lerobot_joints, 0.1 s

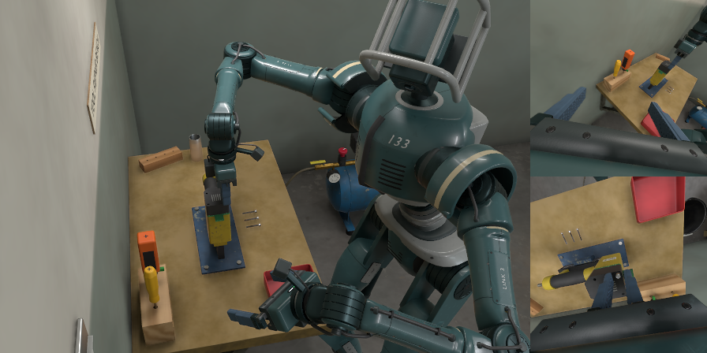R joints 101 53 -100 115 -84 86 -104, 411 -213 240, 0 0 -100, 26 97 0, 20. L joints 48 55 -31 102 105 -65 -36, 517 188 337, 35 -80 -50, -92 -40 1, 110. Torso joints 416. Base. Camera 808 826 1147, -35 -71 -61, -89 45 -1
{"right_j1.pos": 101.3, "right_j2.pos": 52.9, "right_j3.pos": -100.3, "right_j4.pos": 114.6, "right_j5.pos": -84.2, "right_j6.pos": 86.2, "right_j7.pos": -103.9, "right_grip.pos": 18, "left_j1.pos": 48.0, "left_j2.pos": 55.2, "left_j3.pos": -31.3, "left_j4.pos": 102.2, "left_j5.pos": 104.9, "left_j6.pos": -64.6, "left_j7.pos": -35.6, "left_grip.pos": 100, "t1.pos": 415.6, "forward.pos": 0.0, "left.pos": 0.0, "turn_left.pos": 0.0}

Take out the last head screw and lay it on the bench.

{"right_j1.pos": 100.6, "right_j2.pos": 53.1, "right_j3.pos": -100.6, "right_j4.pos": 114.9, "right_j5.pos": -85.0, "right_j6.pos": 85.5, "right_j7.pos": -103.7, "right_grip.pos": 18, "left_j1.pos": 48.0, "left_j2.pos": 55.2, "left_j3.pos": -31.3, "left_j4.pos": 102.2, "left_j5.pos": 105.0, "left_j6.pos": -64.6, "left_j7.pos": -35.6, "left_grip.pos": 100, "t1.pos": 415.7, "forward.pos": -0.1, "left.pos": 0.1, "turn_left.pos": 0.0}
